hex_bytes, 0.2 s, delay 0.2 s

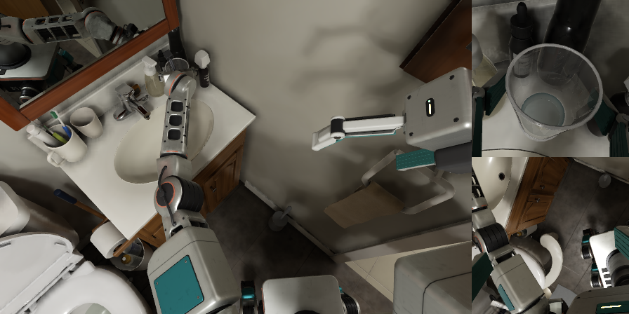R 204 348 180, -26 94 21, 96 28 -7, 144. L -190 761 729, -19 59 78, 97 0 24, 100. Camera 1669, 4 90 44, 100 -4 0

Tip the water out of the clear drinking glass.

8008008008008008000018027FF7FC8027FA800B5A
